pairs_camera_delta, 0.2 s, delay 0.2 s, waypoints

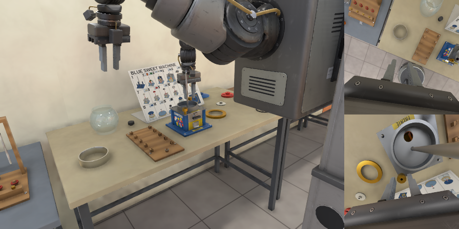R 89 -95 1180, 6 93 37, -92 19 -33, 31. L -189 -148 704, -11 87 48, 73 -26 64, 30. Base. Camera 497, -7 -92 -37

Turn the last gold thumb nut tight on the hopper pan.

R: position x=+0 y=+0 z=+0 rotation rx=-1.4 ry=-20.0 rz=-8.1 grip=-2 | L: position x=+0 y=+0 z=+0 rotation rx=-0.1 ry=+0.4 rz=+0.1 | base forward=+0 left=+0 turn_left=+0.0
